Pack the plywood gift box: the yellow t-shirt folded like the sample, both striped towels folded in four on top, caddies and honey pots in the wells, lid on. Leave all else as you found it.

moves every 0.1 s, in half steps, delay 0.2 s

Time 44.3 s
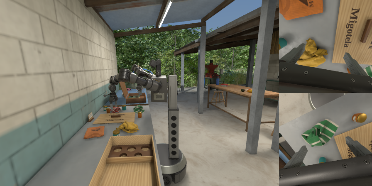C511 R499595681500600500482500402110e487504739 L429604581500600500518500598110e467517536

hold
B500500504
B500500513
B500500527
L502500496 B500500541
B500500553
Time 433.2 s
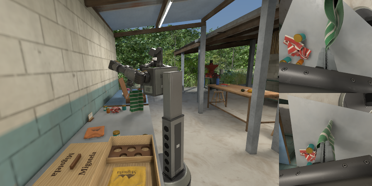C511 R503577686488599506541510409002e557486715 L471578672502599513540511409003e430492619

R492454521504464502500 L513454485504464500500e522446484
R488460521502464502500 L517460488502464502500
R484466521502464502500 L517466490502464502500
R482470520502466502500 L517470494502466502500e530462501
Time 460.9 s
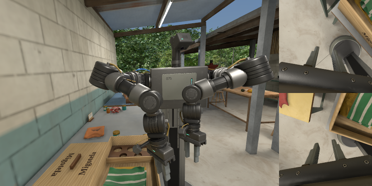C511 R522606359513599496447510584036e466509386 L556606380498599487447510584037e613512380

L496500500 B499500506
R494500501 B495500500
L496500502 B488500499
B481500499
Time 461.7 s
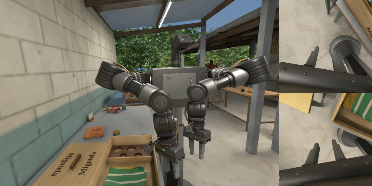C511 R527607366513599497444510582036e469509394 L560606389498599487444510582037e615512392

L500498502 B451500500
B445500500
B441500500
B436500500
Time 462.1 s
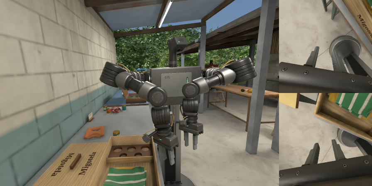C511 R526606382513599497444510582036e468509409 L560606405498599487444510582037e615512407

B434500500
B430500500
B429500500
B426500500
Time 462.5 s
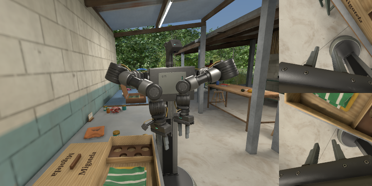C511 R526606412513599497444510582036e468509442 L559606436498599487444510582037e614512440

B425500500
B424500500
B424500500
B425500500
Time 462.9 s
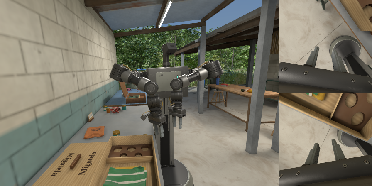C511 R525606443513599497444510582036e467509474 L559606467498599487444510582037e614512472

B427500500
B430500500
B432500500
B434500500
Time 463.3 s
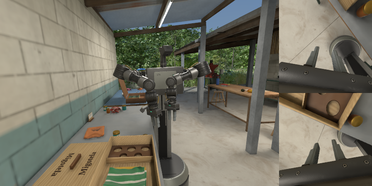C511 R524606475513599496444510582036e466509505 L558606498498599486444510582037e613512503

B438500500
B443500500
B447500500
B452500500
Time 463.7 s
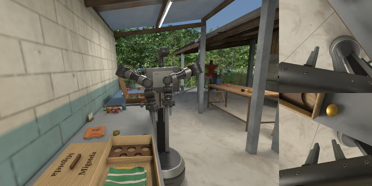C511 R524606502513599496444510582036e466509531 L558606526498599486444510582037e613512529

B458500500
B464500500
B470500500
B476500500
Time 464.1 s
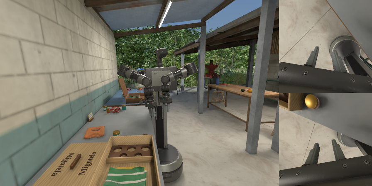C511 R523606522513599496444510582036e465509549 L557606545498599486444510582037e612512547

B483500500
B490500500
B497500499
B500500496
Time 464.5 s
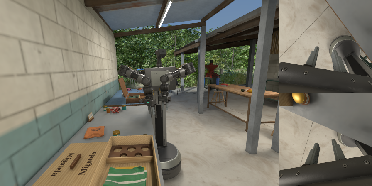C511 R523606531513599496444510582036e465509557 L557606554498599486444510582037e612512555

B500500490
B500500483
B500500477
B500500471
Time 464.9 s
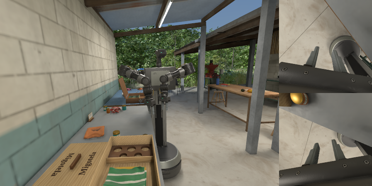C511 R521606531513599497445510583036e463509559 L555606554498599487445510583037e609512554

R498500500 L498500500 B500500465
B500500459
R498500500 L498500500 B500500453
R498500502 B500500448
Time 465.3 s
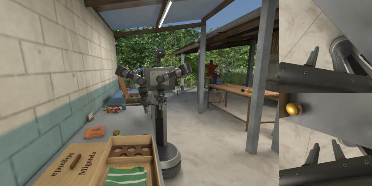C511 R509606536512599495453510587036e453509569 L545606555497599487453510588037e598512550

B500500444
B500500439
L500500500 B500500434
R500500502 B500500431
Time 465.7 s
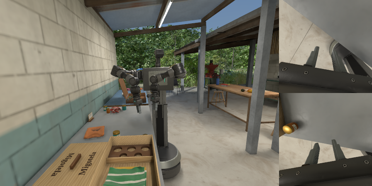C511 R489606545512599493467510594036e438509588 L528606559495599488467510594037e579512545

B500500427
B500500422
B500500419
B500500418
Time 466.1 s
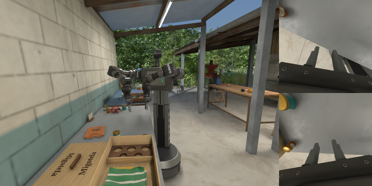C511 R466606562510599491487510599036e425509616 L507606567492599489487510599037e553512544

B500500416
B500500413
R500498502500502500500 L500498502 B500500413
B500500412
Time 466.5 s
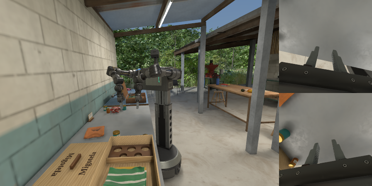C511 R444606588508599489511510599036e417509650 L485606583490599491512510599037e523512549

B500500411
B500500412
B500500413
B500500413
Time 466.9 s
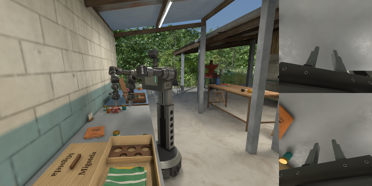C511 R428606620504599487537510592036e418509687 L466606605488599494536510593037e495512562

B500500416
B500500416
B500500420
B500500423
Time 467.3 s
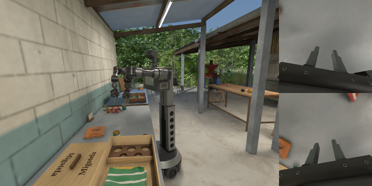C511 R422606650502599487557510582036e425509714 L455606627487599497556510582037e477512576

B500500426
R500500498 B500500431
B500500434
R500500498 L500500498 B500500439
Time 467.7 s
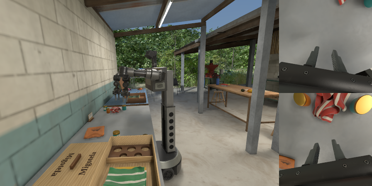C511 R423606685498599487575510565036e444509749 L449606654487599500575510565037e455512602

B500500443
B500500448
B500500453
B500500459
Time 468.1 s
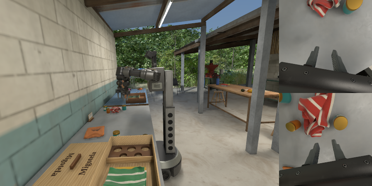C511 R427606706496599487585510552036e456509763 L449606672487599502584510553037e448512616

R500500498500498500500 L500500498 B500500464
B500500471
R500500498 L500500498 B500500478
B500500483
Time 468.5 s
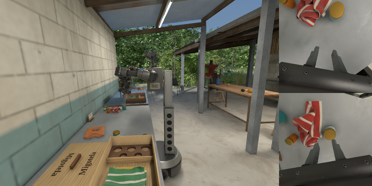C511 R434606724494599488591510541036e471509777 L451606687487599504591510541037e442512633

R498498496 L500500496 B500500489
hold
hold
hold
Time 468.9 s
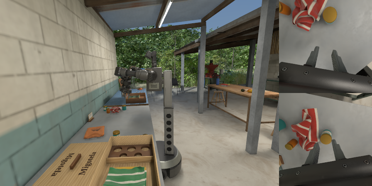C511 R437606729494599488592510537036e475509780 L452606691487599504592510537037e441512637

R498504502500506500500 L500498496 B500500500
R496506504500514498500 L499498492502502500500
R491512507500526498500 L497496486504502498500
R487514507500532496500 L498496482504502498500
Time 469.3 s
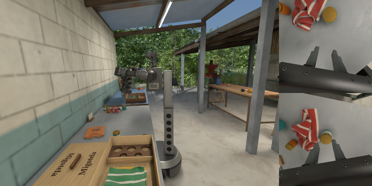C511 R437607729494599488593510535036e475509780 L452606691487599505592510537037e441512636

R485518507500536496500 L498496478504502498500
R485518509500536496500 L498496478504502498500
R487518511500536498500 L496496478504502498500
R487516511500536498500 L498496480504504498500
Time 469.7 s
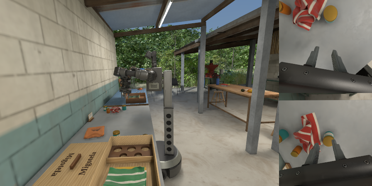C511 R434609731494599490599508514036e474513779 L452605687488599508593508535037e439512630

R487516509502536498500 L498496480504504498500
R485516509502536496500 L498496478504502498497
R487518509500536496500 L496496478504502496500
R487518509500536496500e495512493 L496496478504502496500
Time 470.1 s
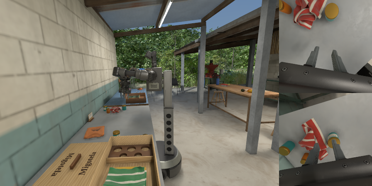C511 R432613733493599492599506490036e473517778 L451605683489599511594506534037e437512623

R487516509500536498500 L496496480504502498500
R487516509500536496500 L498496480504502498500
R487516509500536496500 L500496480504504498500
R487518509500536496500 L498496478504504498500
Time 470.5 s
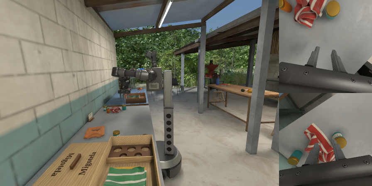C511 R429616734494600493594503466036e472520777 L450604679491599514594504533034e436512617

R487518509502536498500 L496496478504502498500
R487518511502536498500 L496496478504502498500
R487516509500536498500 L498496478506502499500
R487518507500536496500 L498494476506504499500
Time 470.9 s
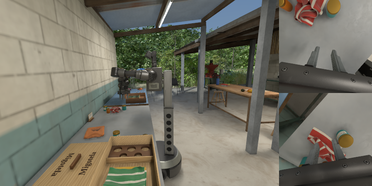C511 R426620736495600495583501444036e471524775 L450603675493598517595502531034e435512609

R487524507500536496500 L499494464508502499500
R485530505502536496500 L503492452510504501500e504496432
R487538505502536498500 L503492442512504503500
R488538503502536498500 L504488438514504503500
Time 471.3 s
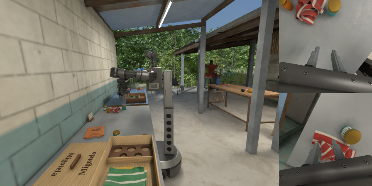C511 R424624738497600496567500426036e470528773 L450602669494597522596500529034e435513599

R489540505502536498500 L504488434514502503500
R488538503502536498500 L506490434514502503500
R488540503502536498500 L504490434512502503500
R488540503500536498500 L504490438512504503500
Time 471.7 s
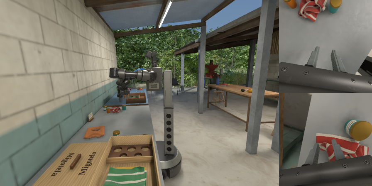C511 R421631739498600499547500412036e468535769 L450600657492595530596500527034e438514579

R489534505500532498500 L503490446512504503500
R492530503500526498500 L504492454510502503500
R494520503502518498500 L503494464508502503500
R496514502502514500500 L502496476
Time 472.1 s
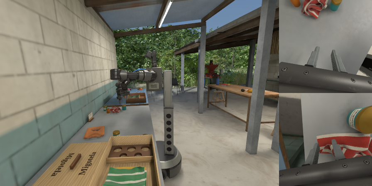C511 R419639739499600499526500403036e467542764 L451598645490592538597500525034e446517560

R498508502 L501498488
R500504502500502500500e498496498 L500500496500500500500
L500500500
hold
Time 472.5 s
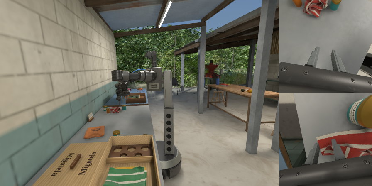C511 R418641740500600500518500402036e467543763 L451597641490591541597500524034e449518555

hold
hold
R500508500
R498516500
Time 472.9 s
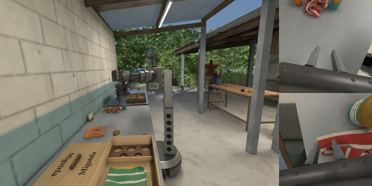C511 R418641740500600500519500402036e467543763 L451597641490591541597500524034e449518555

R500530500
R500536500
R500536500
R498528500
